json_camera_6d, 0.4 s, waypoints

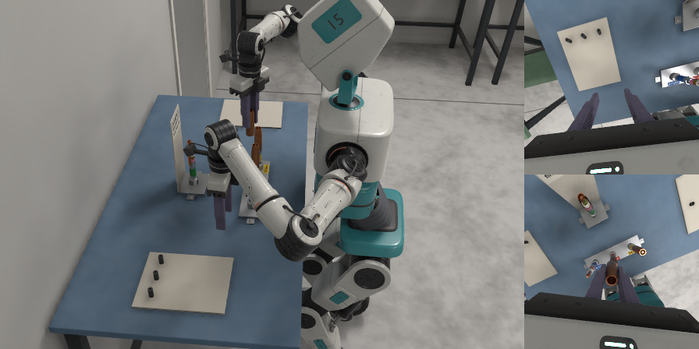R -37 -164 1642, -1 78 63, 62 -49 61, 26. L -100 110 1407, -1 79 62, 18 -61 77, 61. Base. Camera 2008, 1 -78 -62
{"right": {"position": [-0.037, -0.164, 1.642], "rotation": [-0.785, -0.394, 0.477, 0.619, -0.490, 0.614], "gripper": 0.026}, "left": {"position": [-0.100, 0.110, 1.407], "rotation": [-0.984, -0.122, 0.133, 0.180, -0.607, 0.774], "gripper": 0.061}, "base": [0.000, 0.000, 0.000]}

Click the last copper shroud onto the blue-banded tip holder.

{"right": {"position": [-0.030, -0.102, 1.576], "rotation": [-0.935, -0.230, 0.271, 0.355, -0.576, 0.736], "gripper": 0.000}, "left": {"position": [-0.100, 0.110, 1.407], "rotation": [-0.984, -0.122, 0.133, 0.180, -0.608, 0.773], "gripper": 0.061}, "base": [0.000, 0.000, 0.000]}
